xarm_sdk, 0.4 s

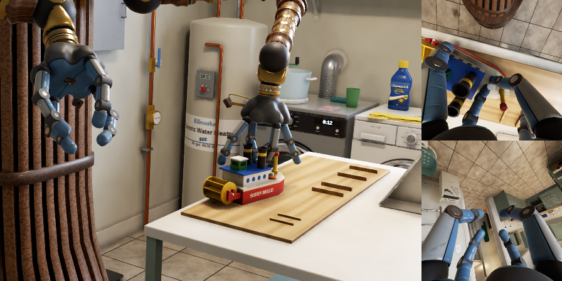R 566 -543 279, 63 -39 -67, 74 3 68, 56, tips 0 -38 179, 38 0 179, 0 38 179, -38 0 179. L 547 175 89, -5 -8 -100, -86 52 0, 10, tips 0 13 178, 115 0 177, 0 -16 178, -129 0 171. Base. Camera 1259 -1305 498, -49 84 -22, 86 52 6
right.set_servo_cartesian([565.7, -543.3, 278.5, 134.7, 18.1, 75.1])
right.set_gripper_position(246)
right.move_thumb(0.0, -38.3, 179.2)
right.move_index(37.8, -0.1, 178.8)
right.move_middle(0.3, 37.8, 178.6)
right.move_ring(-37.7, -0.2, 179.1)
left.set_servo_cartesian([546.7, 174.7, 88.6, 179.9, -5.1, -121.2])
left.set_gripper_position(42)
left.move_thumb(0.0, 13.0, 178.2)
left.move_index(115.4, -0.2, 177.3)
left.move_middle(0.0, -16.3, 178.2)
left.move_ring(-129.0, 0.1, 171.1)
base.move(0.0, 0.0, 0.0)

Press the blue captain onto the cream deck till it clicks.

right.set_servo_cartesian([565.7, -543.4, 278.4, 134.7, 18.0, 75.1])
right.set_gripper_position(245)
right.move_index(37.8, 0.0, 178.7)
right.move_middle(0.3, 37.9, 178.6)
right.move_ring(-37.5, -0.2, 179.1)
left.set_servo_cartesian([546.1, 174.4, 85.8, 180.0, -5.1, -121.1])
left.set_gripper_position(0)
left.move_thumb(0.0, -0.6, 170.4)
left.move_index(115.3, -0.2, 177.4)
left.move_middle(0.0, 3.4, 166.3)
left.move_ring(-129.2, 0.1, 171.1)
base.move(0.0, -0.1, 0.0)
